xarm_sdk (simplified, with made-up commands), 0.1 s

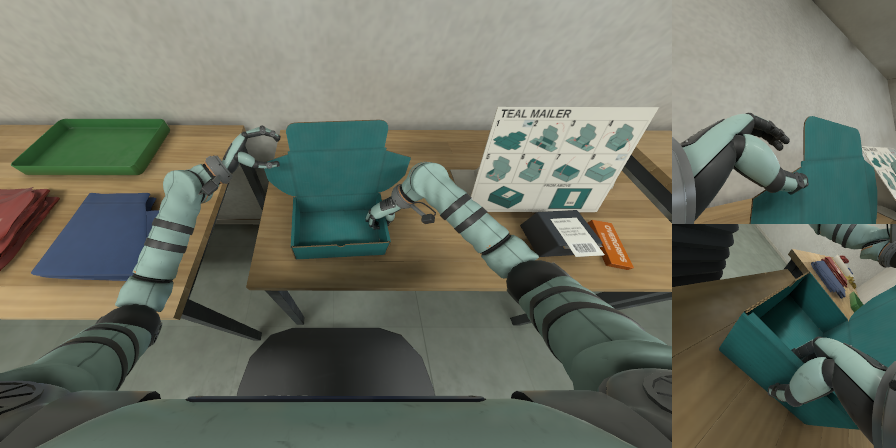R 469 -130 30, 1 -9 -100, -1 100 -9, 4, tips 12 28 105, 18 44 99, 3 45 99. L 541 142 247, 17 -94 -29, -78 5 -63, 45, tips 13 -11 105, 18 -69 105, 4 -68 105. Base. Head 0 52. Camera 118 1 595, 54 0 -84, 0 -100 0
right.set_servo_cartesian([469.4, -129.6, 29.7, -174.7, 0.3, -179.5])
right.set_gripper_position(40)
right.move_thumb(12.1, 28.2, 104.6)
right.move_index(18.3, 43.7, 99.2)
right.move_middle(3.0, 45.5, 99.3)
left.set_servo_cartesian([540.6, 142.2, 246.8, -114.7, -46.2, -151.5])
left.set_gripper_position(479)
left.move_thumb(12.7, -10.5, 104.7)
left.move_index(17.8, -68.7, 105.5)
left.move_middle(3.6, -68.4, 105.2)
base.move(0.0, 0.0, 0.0)
head.move(0.0, 51.7)

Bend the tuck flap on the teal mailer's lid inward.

right.set_servo_cartesian([469.2, -130.1, 21.6, -174.8, 0.0, -179.5])
right.set_gripper_position(0)
right.move_thumb(15.8, 49.1, 96.0)
right.move_index(17.6, 37.3, 96.2)
right.move_middle(3.8, 39.1, 96.3)
left.set_servo_cartesian([545.0, 104.7, 247.0, -112.6, -44.0, -152.7])
left.set_gripper_position(477)
left.move_thumb(12.8, -10.3, 104.7)
left.move_index(17.7, -68.4, 105.1)
left.move_middle(3.5, -69.2, 105.3)
base.move(0.1, 0.1, 0.0)
